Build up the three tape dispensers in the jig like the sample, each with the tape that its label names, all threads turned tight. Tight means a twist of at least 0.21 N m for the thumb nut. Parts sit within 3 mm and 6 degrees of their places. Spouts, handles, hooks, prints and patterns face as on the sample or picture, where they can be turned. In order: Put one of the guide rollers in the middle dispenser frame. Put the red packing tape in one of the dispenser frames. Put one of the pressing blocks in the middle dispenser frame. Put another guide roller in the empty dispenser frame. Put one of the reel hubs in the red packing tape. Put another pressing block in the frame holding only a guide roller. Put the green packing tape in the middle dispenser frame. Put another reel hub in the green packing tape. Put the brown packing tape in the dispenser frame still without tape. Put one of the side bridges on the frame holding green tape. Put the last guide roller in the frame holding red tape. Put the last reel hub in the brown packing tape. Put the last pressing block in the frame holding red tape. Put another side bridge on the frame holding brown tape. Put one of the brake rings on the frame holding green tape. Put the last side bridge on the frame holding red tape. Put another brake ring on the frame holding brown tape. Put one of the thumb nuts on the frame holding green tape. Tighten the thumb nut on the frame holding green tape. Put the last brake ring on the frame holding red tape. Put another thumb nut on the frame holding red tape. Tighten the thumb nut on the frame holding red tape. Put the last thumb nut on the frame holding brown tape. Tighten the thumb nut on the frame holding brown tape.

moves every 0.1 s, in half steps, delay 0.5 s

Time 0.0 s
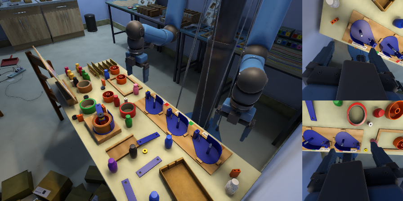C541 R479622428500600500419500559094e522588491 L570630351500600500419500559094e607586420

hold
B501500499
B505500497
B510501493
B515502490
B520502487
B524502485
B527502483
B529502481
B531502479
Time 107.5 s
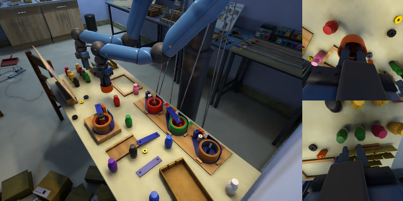C541 R382655507500600500432500573025e462602502 L429651450500600500406500535020e507589430

B497503500
B491509500
B482517500
B474525500
R511490499 B467532500
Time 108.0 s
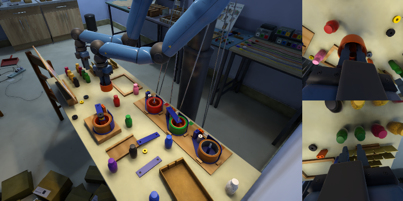C541 R382655507500600500432500573025e462602502 L429650450500600500406500535020e507589430

B464535500
B462536500
B464535500
B468532500
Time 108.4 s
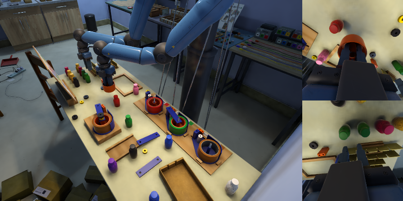C541 R386656506501600500432501573025e467602502 L433651449501600500406501535020e512589430

B474526500
B481518500
B489510500
hold
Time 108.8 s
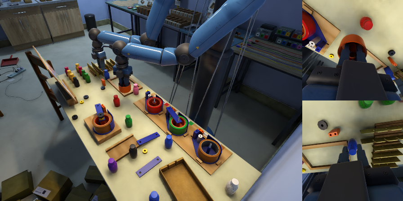C541 R412654504500600500432500573025e489602500 L460650447500600500406500535020e534589428

hold
hold
hold
hold
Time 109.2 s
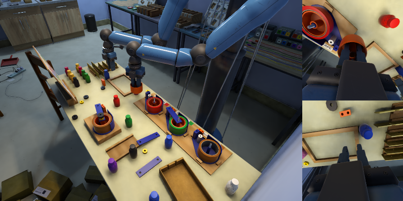C541 R428654503499600500432500573025e506602498 L475650446500600500406500535020e551589427

hold
hold
hold
hold
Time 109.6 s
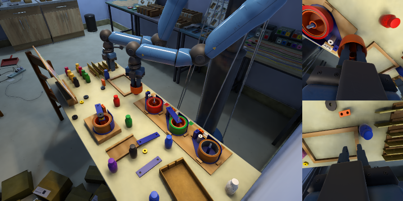C541 R426655503500600500432500573025e507602498 L474651446501600500406500535020e552589427

hold
L516494484500502500500
L534486466500506500500
L552488447500506500500
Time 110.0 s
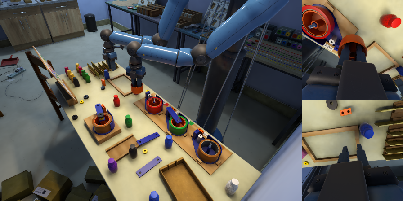C541 R428655503500600500432500573025e507602498 L475650446500600500406500535020e552589427

L566492433500506500500
L571496427500506500500
L571496424498506499500
L571498424498506499500
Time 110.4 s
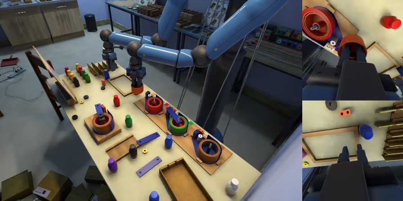C541 R427655503500600500432500573025e507602498 L477650444500600500407500536020e553590426

L573498425498506499500
L573500425498506499500
L573500425498504499500
L573500425500504500500
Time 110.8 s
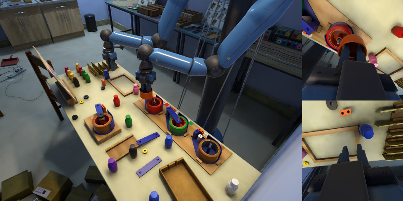C541 R427655503500600500432500573025e507602498 L491648429499600501408499540020e568599419

L573500425500506500500
L571500424498506499500
L571500424498504499500
L571500427498504499500
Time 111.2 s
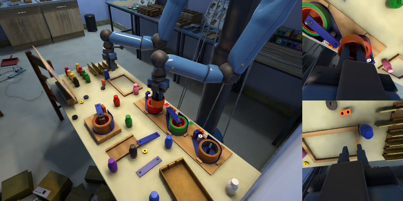C541 R427655503500600500432500573025e507602498 L505647415500600500410500544020e583605414

L571502427498506499500
L571502424498506499500
L571502424498504499500
L571502424498504499500
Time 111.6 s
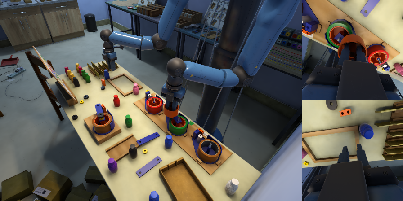C541 R427655503500600500432500573025e507602498 L523647396499600501412499548020e597607412

L571502424498506499500
L571502424498506499500
L566504427498506499500
L549504444498506499500
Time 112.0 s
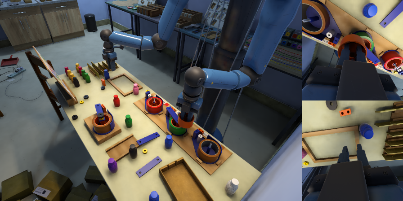C541 R427655503500600500432500573025e507602498 L539647379499600501414499551020e607607414

L532504464498506499500
L518504478
L509502489
hold
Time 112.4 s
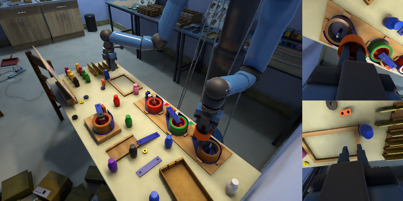C541 R427655503500600500432500573025e507602498 L552648365499600501416499554020e610607418

hold
L500500500
hold
R497500497500500500516 L500502500
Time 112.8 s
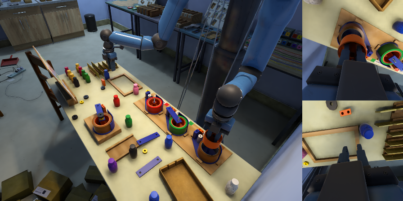C541 R427655503500600500432500573025e507602498 L561649356500600500418500558020e609607418

R484500484 L498512499
R469502469 L500524500
R453506450 L500532500
R445510441 L500534500
R456520456 L500526497
R475526474 L500520497
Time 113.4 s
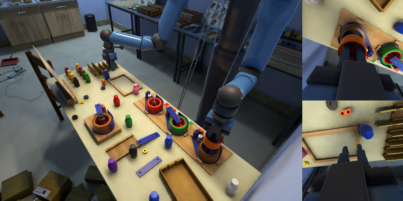C541 R427655503500600500432500573025e507602498 L561649356500600500418500558020e609607418

R490518490 L500522500
L502530501
L502542501
L500554500
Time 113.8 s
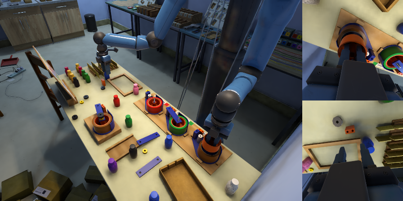C541 R417656493500600500432500573041e497599495 L561655356500600500418500558020e609607418

L499548502
L499532502
L500518503
hold
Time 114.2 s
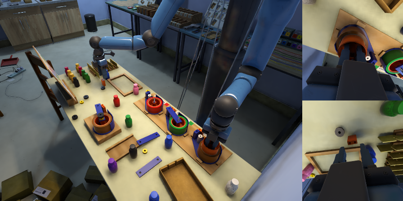C541 R414660490500600500432500573041e494597494 L561661355500600500418500558020e609607419

hold
hold
hold
hold
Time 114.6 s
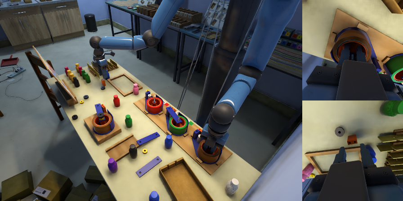C541 R414660490500600500432500573041e494597494 L561669355500600500418500558020e609607419

R498500499
R497500497
R497498497
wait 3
L502510501500502500510
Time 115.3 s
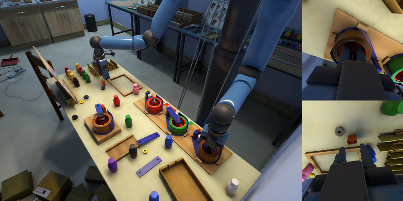C541 R414660490500600500432500573041e494597494 L561669355500600500418500558020e609607419

L502510501500502500508
hold
hold
hold
hold
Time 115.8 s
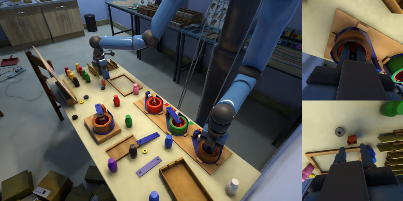C541 R414660490500600500432500573041e494597494 L561669355500600500418500558020e609607419

R500512503 L500486500
R500532503500498500500 L499464502
R499544502 L499444502
R500546500 L500428500
